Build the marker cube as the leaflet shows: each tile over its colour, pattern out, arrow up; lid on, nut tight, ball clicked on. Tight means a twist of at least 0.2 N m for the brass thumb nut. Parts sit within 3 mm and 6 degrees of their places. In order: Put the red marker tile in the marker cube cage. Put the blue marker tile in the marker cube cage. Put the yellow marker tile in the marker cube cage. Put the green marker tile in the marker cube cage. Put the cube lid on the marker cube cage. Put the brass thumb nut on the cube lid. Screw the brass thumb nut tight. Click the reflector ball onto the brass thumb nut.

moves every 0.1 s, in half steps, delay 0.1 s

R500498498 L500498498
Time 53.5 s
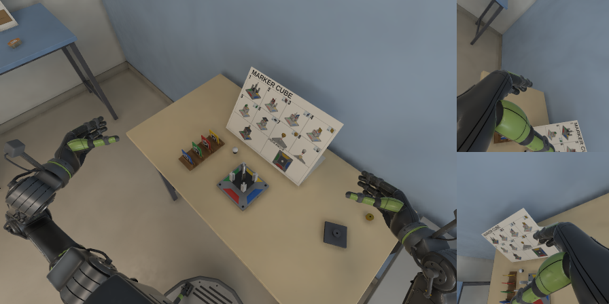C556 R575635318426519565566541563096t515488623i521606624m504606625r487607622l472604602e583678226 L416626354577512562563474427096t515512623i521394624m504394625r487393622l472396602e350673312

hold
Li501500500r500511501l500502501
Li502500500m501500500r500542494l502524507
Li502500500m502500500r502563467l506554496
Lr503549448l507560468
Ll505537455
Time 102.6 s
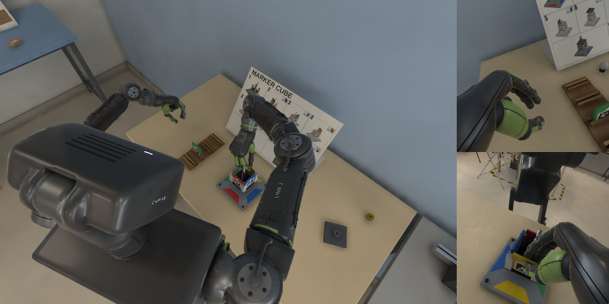C556 R513695368523593471431494428005t515537625i524557625m504556625r490543556l478542551e537630336 L444696425531592476427507432019t515470624i524436626m507436625r490460566l479461559e365665361

R504430500t500497499i500508500m502503500r500498506l500499503e504462500
R506418498500502500500i500505501r500499504l501498506e504454498
R516420492500510502500i500499501r500500503l501500503e522456487
R529436479500518502500i500496500r500500502l500500503
R543462467500526504500i500496500r500500502l500500502
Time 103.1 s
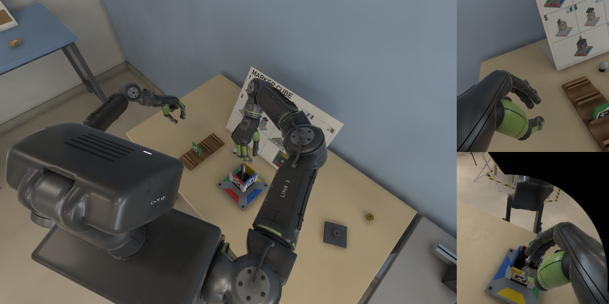C556 R516677367521593470428494431015t515533624i524564626m506561625r490540562l479540557e541620334 L443696425532592476427507432020t515470624i524436626m507436625r490460566l479461559e365665361

R551488456500534504500r500500502
R557502454500538504500r500500502e578498440
R555506454500538504500r500500502l501500501e570498438
R555510454500538504500r500500502e566500432
R555512456502538504500e562506430
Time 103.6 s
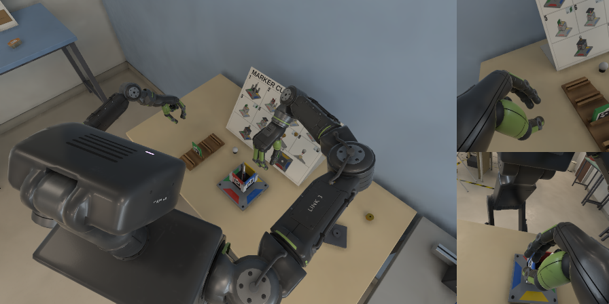C556 R529675357508594466410492457013t515532624i524561625m506561625r490540565l479539559e561616319 L444696425531592476427507432020t515470624i524436626m507436625r490460566l479461559e365665361

R557514458502538504500e556508428
R557516458502536504500e550510424
R559514458502536504500e544510427
R557514458502536504500e540512421
R555514456502538502500e534508423
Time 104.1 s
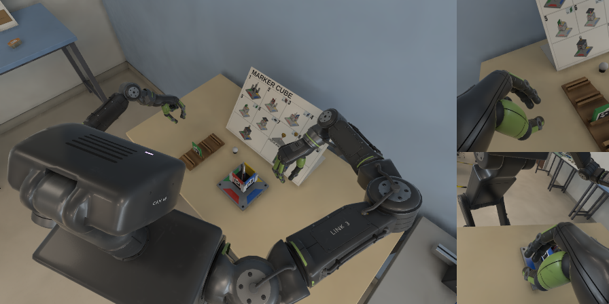C556 R544679346492594468401489490013t515532624i524561625m506561625r490540566l479539560e576618298 L444696425531592476427507432020t515470624i524436626m507436625r490460566l479461559e365665361

R557514456504538502500
R555514458504536502500
R555512458502536502500
R555514458502538502500
R553514458504538502500
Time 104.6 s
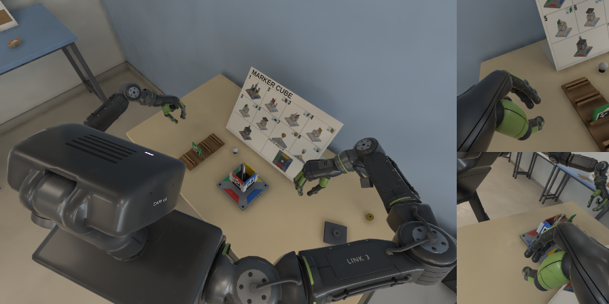C556 R559684335480595475404486525013t515532624i524561625m506561625r490540566l479539560e584621276 L444696425531592476427507432020t515470624i524436626m507436625r490460566l479461559e365665361

R553514456504536500500
R553514456504536500500
R553514458504536500500
R553514458504536500500
R553514458504538500500
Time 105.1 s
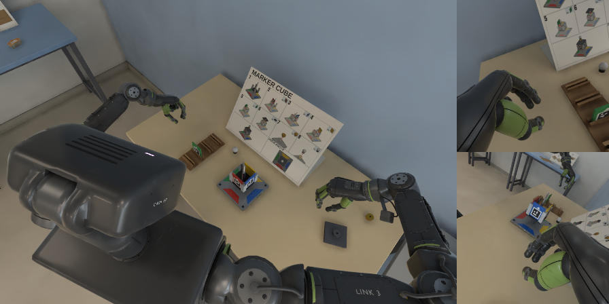C556 R574688324472595487419484556013t515532624i524561625m506561625r490540566l479539560e584624255 L444696425531592476427507432020t515470624i524436626m507436625r490460566l479461559e366665361

R553514458504538500500 L500498496
R553514458504536500500 L509496480
R553514458504536498500 L523496461
R553514456504538498500 L538494439
R551512456504538498500 L550494420
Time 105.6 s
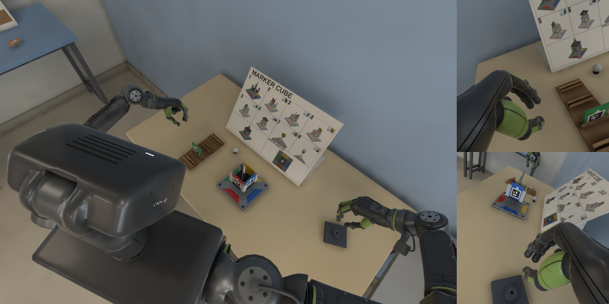C556 R588693314470596501443481580013t515532624i524561625m506561625r490540566l479539560e581626239 L448696419531592476427507432020t515470624i524436626m507436625r490460566l479461559e365665360

R549514458504536498500e483506459 L553496412500502500500
R545512463504532498500e483510467 L550500418
R535508471502526498500e485508472 L532516445
R521504481500518498500 L513526474
R510502492500508498500 L502522492
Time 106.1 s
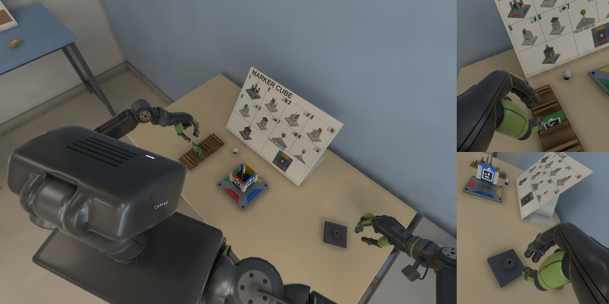C556 R601696305473596513468479592013t515532624i524561625m506561625r490540566l479539560e577628228 L459697400531592476427507432020t515470624i524436626m507436625r490460566l479461559e363669357

hold
hold
R496496498500500500500
hold
hold
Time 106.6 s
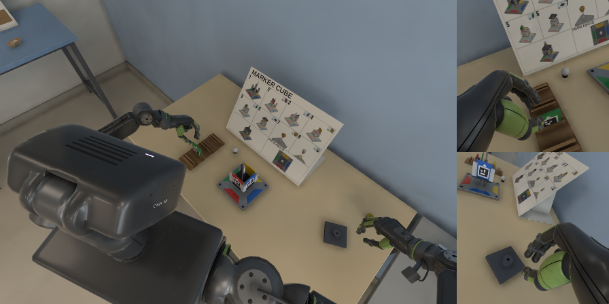C556 R602697304474596513470479593013t515532624i524561625m506561625r490540566l479539560e576628227 L460699400531592476427507432020t515470624i524436626m507436625r490460566l479461559e363670356

hold
R496498500 L496498500
R494498502 L494498500
L494500500
hold
hold
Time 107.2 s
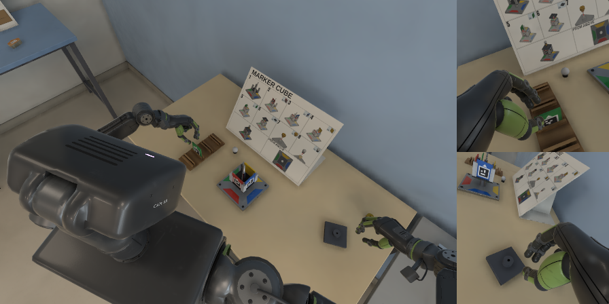C556 R601697304474596513470479593013t515532624i524561625m506561625r490540566l479539560e576628227 L459699400531592476427507432020t515470624i524436626m507436625r490460566l479461559e363670355

hold
Rt500499501i500502501
Rt500491502i500512502m500495496
Rt500476503i499527503m499483478
Rt501467500i496535499m500482461
Rt500466496i492530495m500490462
Rt500478496i494517495m501500475
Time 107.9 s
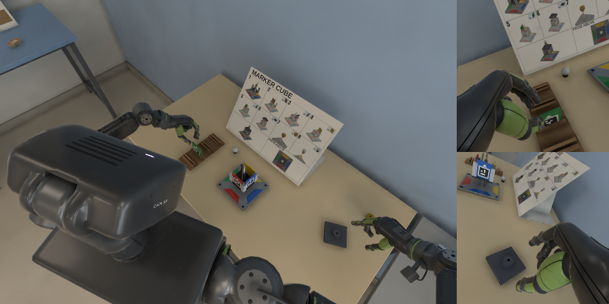C556 R601697304474596513470479593048t515504626i521593628m505542593r490540566l479539560e576628227 L459699400531592476427507432020t515470624i524436626m507436625r490460566l479461559e363670355

Ri496510497m501502488
hold
hold
hold
Rt500504501i499498500 L502508494
Rt500517501i499489501 L508518490
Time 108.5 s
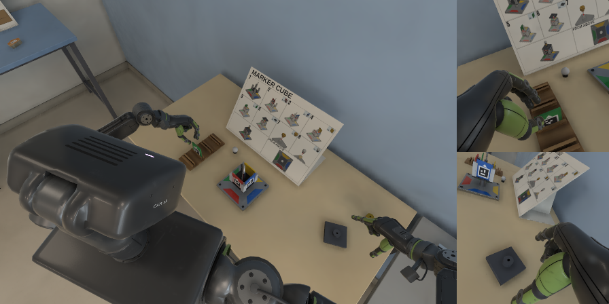C556 R601697304474596513470479593071t515488623i515605624m506544575r490540566l479539560e576628227 L459699400531592476427507432020t515470624i524436626m507436625r490460566l479461559e363670355

Rt500516501i500484501 L510526490
Rt500512500i500485501 L508528492
Rt500512500i500487500 L502526494
Rt500513500i500487500 L498520496
Rt500503500i500499500 L498510500
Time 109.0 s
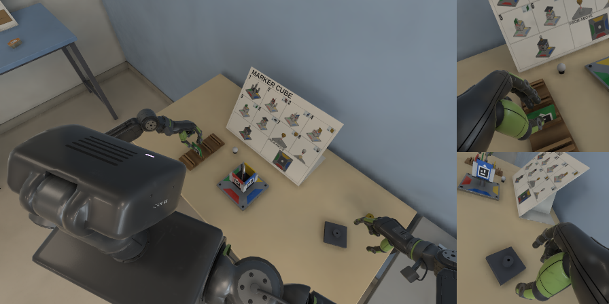C556 R601697304474596513470479593042t515508624i515585625m506544575r490540566l479539560e576628227 L462706398531592476427507432020t515470624i524436626m507436625r490460566l479461559e364673354

Rt501507500i501494500m500500498r500500499l500500499 L498502500
Rt500502500i500496500m500500499r499500500l500499500
Rt500503500r500500501
Rt500502500i500496500m500500501r500500501
Rt500501500i500499500 Lt500495500i500505500m500505500
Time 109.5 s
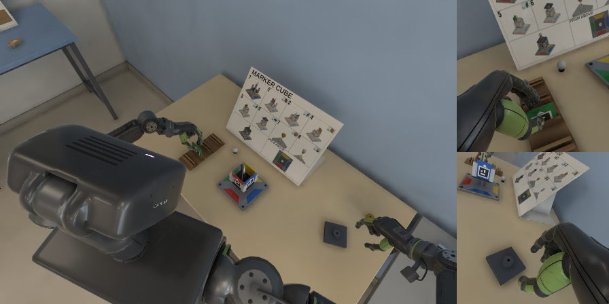C556 R601697304474596513470479593028t515517625i515576625m506544573r490540566l479539560e576628227 L462708398531592476427507432020t515470624i524436626m507436625r490460566l479461559e364673354

Rl500501500
Ri500501500 Lt500495500i500506500m500506500
Lt500496500i500506500m500506500
Lt500496500i500506500m500506500
Lt500496500i500506500m500506500
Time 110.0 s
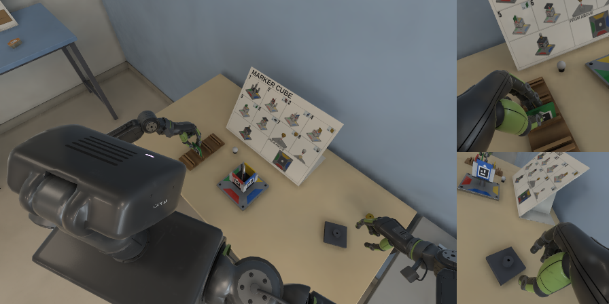C556 R601697304474596513470479593026t515518625i515575625m506544574r490540566l479539560e576628227 L462708398531592476427507432005t515464624i524443626m507444626r490460566l479461559e364673354

L498496498t500496500i500505499
L498478498t501495498i499503498m499503498
L498456498t501488495i498505497m499505496r500500497l500500498
L508436494500510500500t502482493i498507497m499508495
L520426485498522500500t502484494m499507496r500500497l501500497
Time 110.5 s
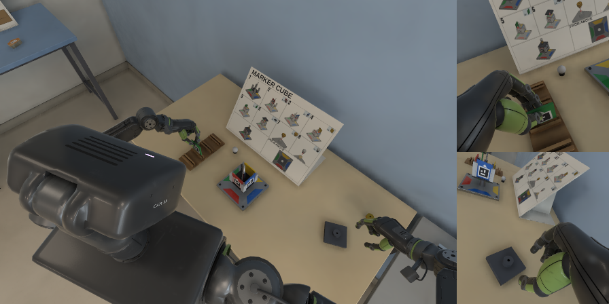C556 R601697304474596513470479593026t515518625i515575625m506544574r490540566l479539560e576628227 L462702398531592476427507433000t515462624i523447625m506447625r490460564l479461558e364672355

L531430479498530498500r500500497
L537442475500536498500r500500497l501500498
L537450475500538500500r500500497l500500498
L537450473500540500500
L537454473500538500500r500499497l500500498
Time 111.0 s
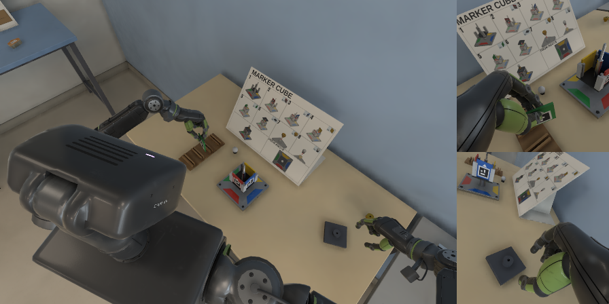C556 R601697304474596513470479593026t515518625i515575625m506544574r490540566l479539560e576628227 L470686392522592467409507458000t515461624i524447625m506447625r490460560l479461554e373667364

L537458473500538498500
L537466473498538498500
L537472471498538500500r499499498l500499499
L539478471500538500500
L537482473500538500500
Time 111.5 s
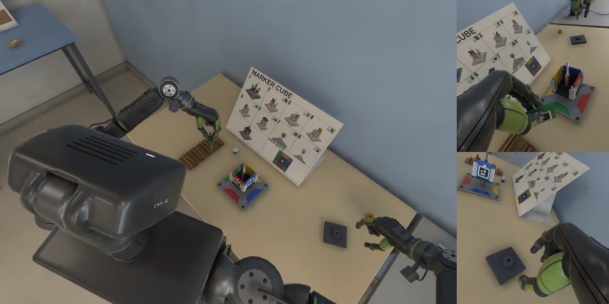C556 R601697304474596513470479593026t515518625i515575625m506544574r490540566l479539560e576628227 L480677384509592461400507493000t515461624i524447625m506447625r490459557l479460552e388664372

L537486473500538498500i498508497r500498499l500499499
L537490471500538498500
L537494471500538500500
L537496471500538500500
L537496471500538500500
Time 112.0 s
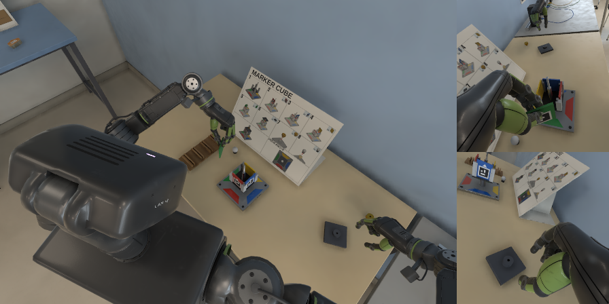C556 R601697304474596513470479593026t515518625i515575625m506544574r490540566l479539560e576628227 L491675377495592460404507529000t515461624i524447625m506447625r490457556l478459551e406660376

L537498471500538500500
L537496471500538500500e564464502
L535498471502538498500e560452506
L533500473502536498500e562452502
L531506473500532500500e564468490
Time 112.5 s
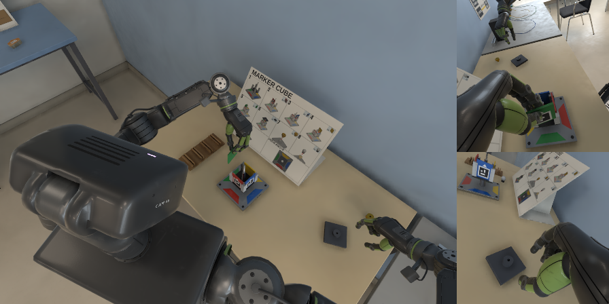C556 R601697304474596513470479593026t515518625i515575625m506544574r490540566l479539560e576628227 L501675370481592465421507561000t515461624i524447625m506447625r490457556l478459551e424652376

L521518481500524500500e552486486
L510528488500514500500
L502520494
hold
hold
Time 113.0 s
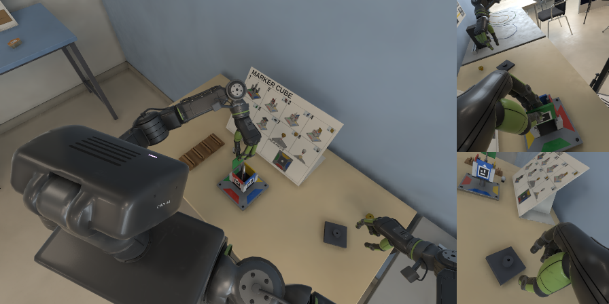C556 R601697304474596513470479593026t515518625i515575625m506544574r490540566l479539560e576628226 L505679366476592468431507572000t515461624i524447625m506447625r490457556l478459551e434649374

hold
L496508496500502498500
L494520494498502498500t501484494m500507497l500499500
L494518496
L496510498
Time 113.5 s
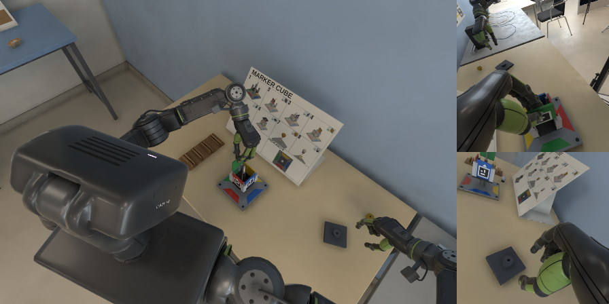C556 R601697304474596513470479593026t515518625i515575625m506544574r490540566l479539560e576628226 L505682366476591467432508573000t514461624i524447625m506447625r490457556l478458551e434651374

L498508498
L498508498
L496504498
hold
L496500498
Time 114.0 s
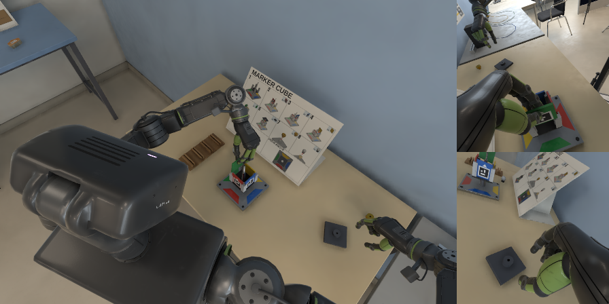C556 R601697304474596513470479593026t515518625i515575625m506544574r490540566l479539560e576628226 L505684366476591467432508573000t514461624i524448625m507447625r490457556l478458551e434652373

hold
L496504498500500498500
L496518498502498496500
L494534498504496496500
L492548496506494496500
L492550496506492494500
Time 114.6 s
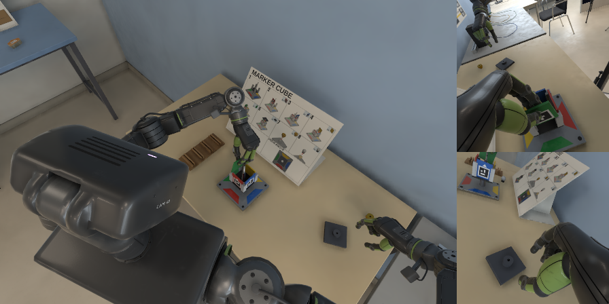C556 R601697304474596513470479593026t515518625i515575625m506544574r490540566l479539560e576628226 L505687366479592468431509572000t513461623i524448625m507447626r490457556l478458551e432654373

L492540496t505485495m499509496
L492532498504498498500
L494526498
hold
hold
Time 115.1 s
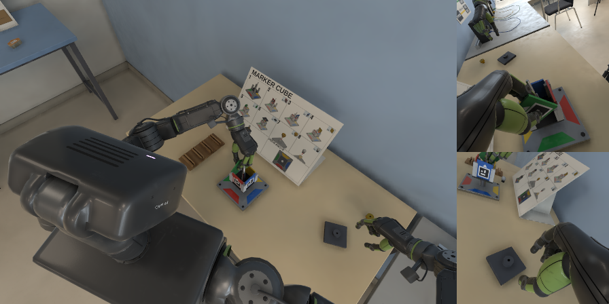C556 R601697304474596513470479593026t515518625i515575625m506544574r490540566l479539560e576628227 L505694366484594471429509569000t515460623i524447625m507447626r490457556l478458551e429658372

hold
L496500498
L496486498
L498472498
L498462498500500498500
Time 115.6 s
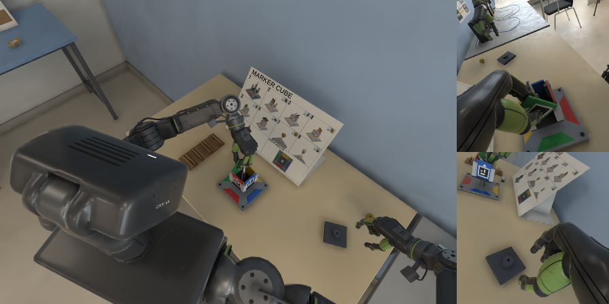C556 R601697305474596513470479593026t515518625i515575625m506544574r490540566l479539560e576628227 L505693366483594471428509569000t515461624i524447625m507446626r490457556l478458551e429658372

L496466498506500492500
L494478496510500486500m498510494
L494490496515500478500e464506507
L494496496519500473500
L492498496519498471500
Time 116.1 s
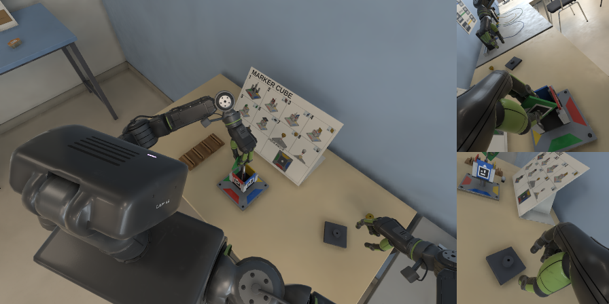C556 R601697304474596513470479593026t515518625i515575625m506544574r490540566l479539560e576628226 L505687366495598479430512570000t515461624i524447625m506447625r490457556l478458551e423657374

L492500494519498471500
L492500494519500471500
L492500494519500471500
L492500494519498473500
L492500496517498475500
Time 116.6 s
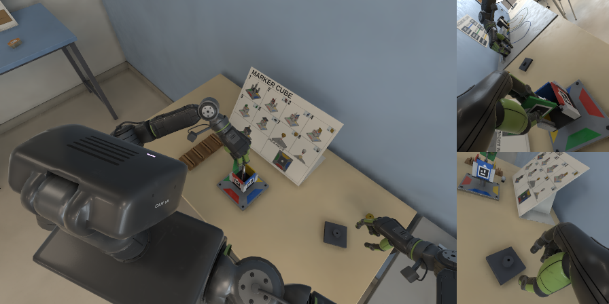C556 R601697304474596513470479593026t515518625i515575625m506544574r490540566l479539560e576628227 L504688365522597497433517572000t515461624i524447625m505447625r490457556l478458551e410664373

L494500496511498480500
L496500496508498486500
L496500498504500494500
hold
L498498500500500500500
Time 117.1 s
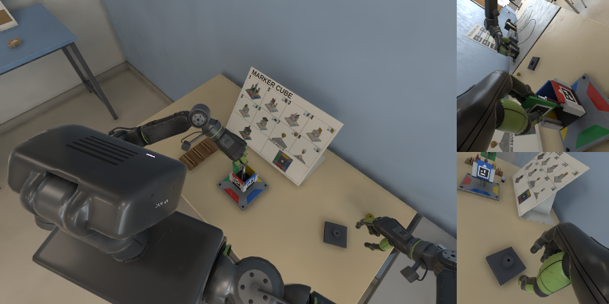C556 R601697304474596513470479593026t515518625i515575625m506544574r490540566l479539560e576628227 L504688365535594505434520573000t515461624i524447625m505447625r490457556l478458551e403668371

hold
L496498498
L494502496504504506500t501485494m500509495
L494506496506508510500
L496504498504506506500
L496504496
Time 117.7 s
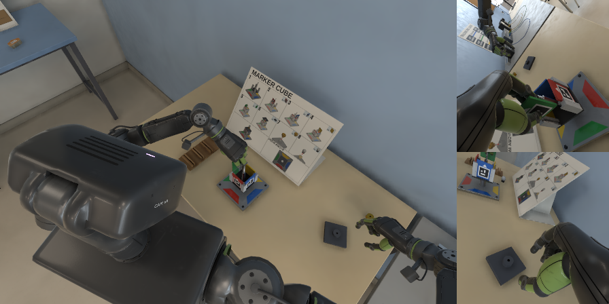C556 R601697304474596513470479593026t515518625i515575625m506544574r490540566l479539560e576628227 L504688365531595507436515575000t514461624i524447625m506447625r490457556l478458551e404667372

hold
hold
L488490506500498500500
L479480519500494500500
L471484527502482500500
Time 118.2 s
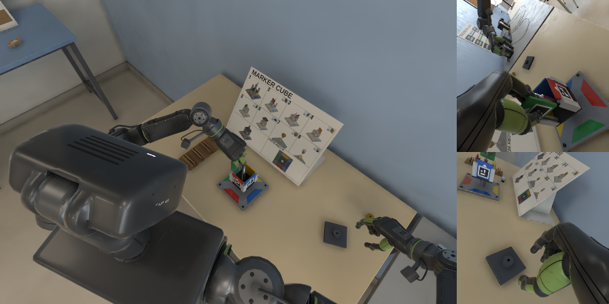C556 R601697304474596513470479593026t515518625i515575625m506544574r490540566l479539560e576628227 L502688366531595507435515574000t514461624i524447625m506447625r490457556l478458551e404666372

L465500525502472500500
L463510523500466500500
L467512521500464500500
L467512521502462502500
L467512521502462502500
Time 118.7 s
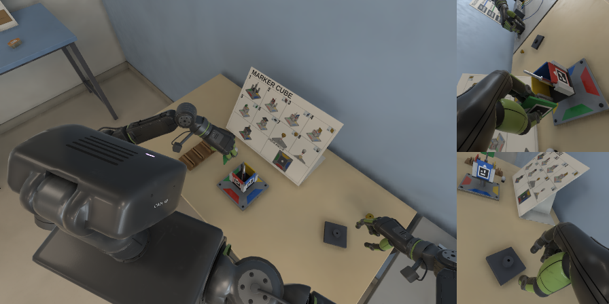C556 R601697304474596513470479593026t515518625i515575625m506544574r490540566l479539560e576628227 L494689373527595516417515554000t514461624i524447625m506447625r490457556l478458551e392667371

L467512521500462502500
L467512521500462500500
L465512521502462500500
L465512521502464502500
L467512521502464502500
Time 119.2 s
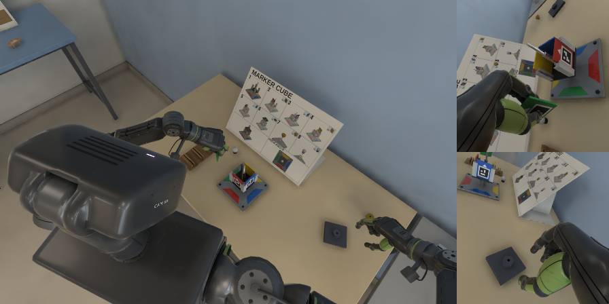C556 R601697304474596513470479593026t515518625i515575625m506544574r490540566l479539560e576628227 L485692380519595525403514521000t514461624i524447625m506447625r490457556l478458551e382669367

L469514523500464502500
L467514521500462502500
L467512521502462502500
L467512521502462502500
L467512521500464502500
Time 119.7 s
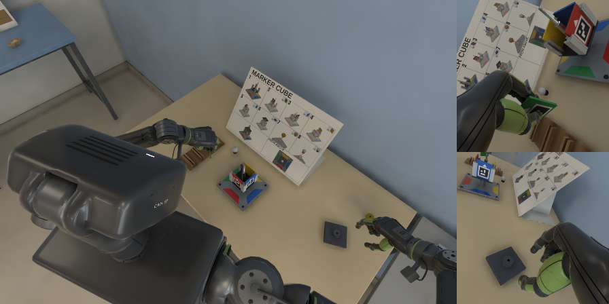C556 R601697304474596513470479593026t515518625i515575625m506544574r490540566l479539560e576628227 L477696386509595529401512489000t514461624i524447625m506447625r490457556l478458551e376672362

L467512523500464502500
L467512523500462502500
L469512521500462502500
L469514521500464502500
L469518521500466502500
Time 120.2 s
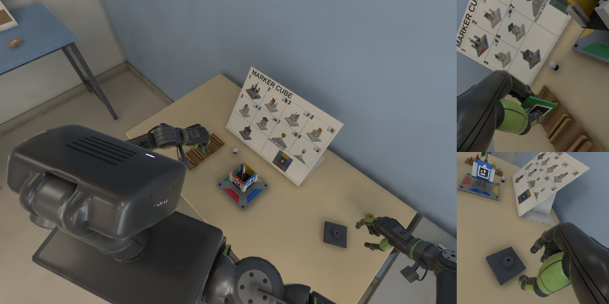C556 R601697304474596513470479593026t515518625i515575625m506544574r490540566l479539560e576628227 L468700393496596529413511453000t514461624i524447625m506447625r490457556l478458551e375676358

L471524521502468502500
L478530513502478500500
L488532506500488500500
L494520502
hold
